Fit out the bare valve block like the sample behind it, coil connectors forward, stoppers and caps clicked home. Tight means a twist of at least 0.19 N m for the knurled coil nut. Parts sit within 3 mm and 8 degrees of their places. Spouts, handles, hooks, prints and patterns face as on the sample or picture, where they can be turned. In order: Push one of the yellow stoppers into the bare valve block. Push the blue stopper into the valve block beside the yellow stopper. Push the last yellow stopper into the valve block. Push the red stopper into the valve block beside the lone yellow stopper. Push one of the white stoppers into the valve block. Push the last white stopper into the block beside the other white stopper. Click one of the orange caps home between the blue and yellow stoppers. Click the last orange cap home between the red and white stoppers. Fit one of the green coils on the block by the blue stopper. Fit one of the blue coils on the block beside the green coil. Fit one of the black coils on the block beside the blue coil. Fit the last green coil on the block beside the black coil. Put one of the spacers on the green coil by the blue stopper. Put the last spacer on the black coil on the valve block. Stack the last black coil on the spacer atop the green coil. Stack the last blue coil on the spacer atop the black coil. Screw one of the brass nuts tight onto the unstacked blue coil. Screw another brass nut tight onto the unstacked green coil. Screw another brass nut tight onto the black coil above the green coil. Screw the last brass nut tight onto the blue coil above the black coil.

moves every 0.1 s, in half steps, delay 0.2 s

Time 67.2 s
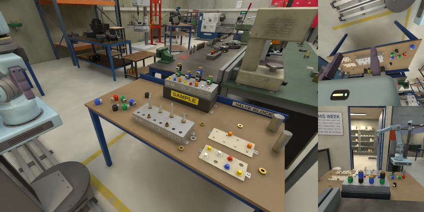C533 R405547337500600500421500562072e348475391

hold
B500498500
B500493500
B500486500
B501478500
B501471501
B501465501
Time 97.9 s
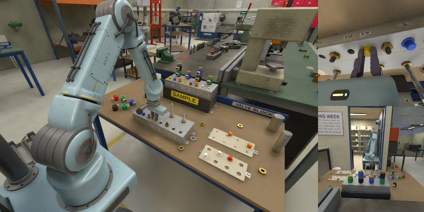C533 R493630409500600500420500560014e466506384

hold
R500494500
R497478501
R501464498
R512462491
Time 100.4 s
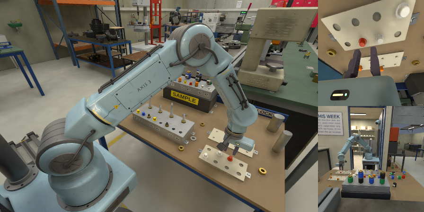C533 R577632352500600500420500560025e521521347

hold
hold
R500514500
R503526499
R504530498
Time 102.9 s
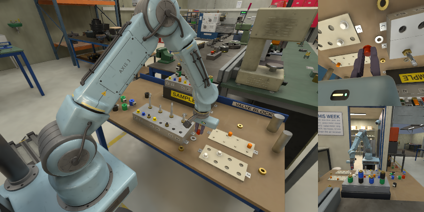C533 R543620375500600500420500560014e496504360

R397486567
R399498568
R406514563e438504542
R416530555
R435542543
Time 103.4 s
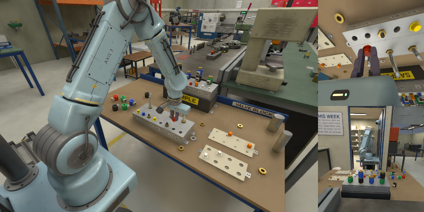C533 R513616395500600500420500560014e473498371

R462540524
R484532511
R496518502
hold
hold
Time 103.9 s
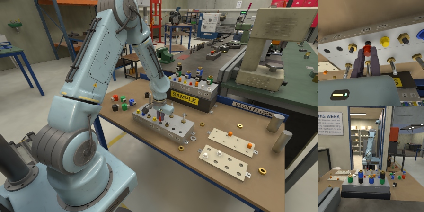C533 R501626403500600500420500560014e471503379

hold
R503506499
R503514499
R503522499
R500524500
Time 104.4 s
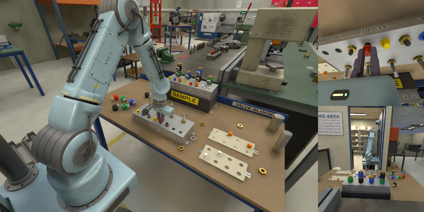C533 R502627403500600500420500560014e471503379

R500524500
R500524500
R500530500
R500538500
hold
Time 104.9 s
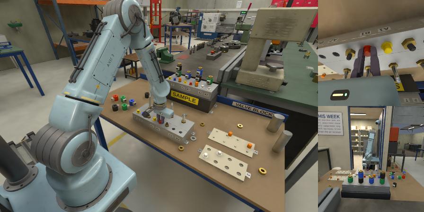C533 R502630403501600500420500560014e473506381

R500536500
R500526500
R500514500
R500506500
R500498500
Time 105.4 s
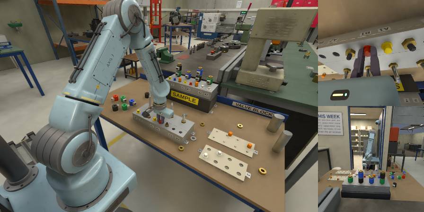C533 R502630403501600500420501560014e473506380

R501496498
hold
hold
R500500500
hold
hold
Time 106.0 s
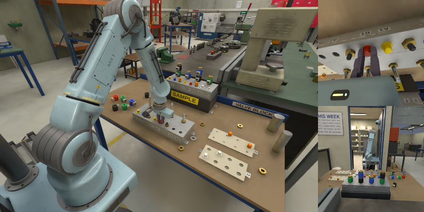C533 R502630403500600500420500560014e473506380

hold
R500500500500500500510
hold
hold
hold
R500494500
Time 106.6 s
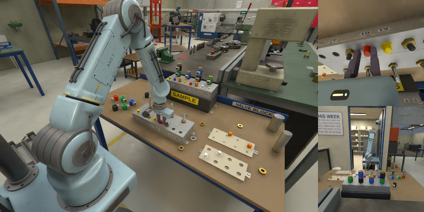C533 R501630403500600500420500560025e473506380

R497476501
R502460497
R514456488
R536466468
R563482442
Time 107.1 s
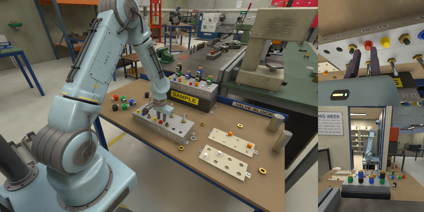C533 R502624402500600500420500560024e471503378

R584500422
R591512417
R592518415
R592522415
R593524414
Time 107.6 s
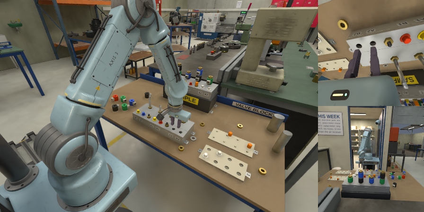C533 R521622384500600500420500560024e483500367

R592524415
R586524419
R576526427e559532460
R558528446
R533530473
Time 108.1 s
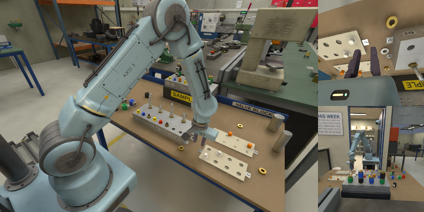C533 R547630360500600500420500560025e507508352

R512526488
R501512498
R500502500
hold
hold
